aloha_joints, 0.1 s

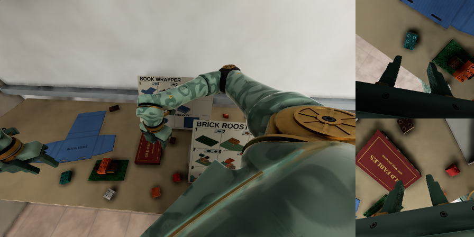R joints 81 44 -89 125 -140 107 117, 376 -160 143, 0 0 -100, -94 -33 0, 42. L joints 97 31 -105 73 121 -90 51, 574 217 142, -2 0 -100, -29 -96 0, 49. Torso joints 320. Base. Head -41 49. Camera 132 -51 593, 50 -44 -75, -66 -75 0
[1.686, 0.545, -1.839, 1.279, 2.106, -1.563, 0.890, 0.45, 1.410, 0.774, -1.551, 2.178, -2.446, 1.867, 2.044, 0.38, 0.320, 0.000, 0.000, 0.000, -0.720, 0.849]

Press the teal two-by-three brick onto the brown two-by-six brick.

[1.565, 0.462, -1.810, 1.084, 2.031, -1.495, 0.719, 0.45, 1.409, 0.774, -1.551, 2.177, -2.446, 1.867, 2.044, 0.38, 0.320, 0.000, 0.000, 0.000, -0.720, 0.849]
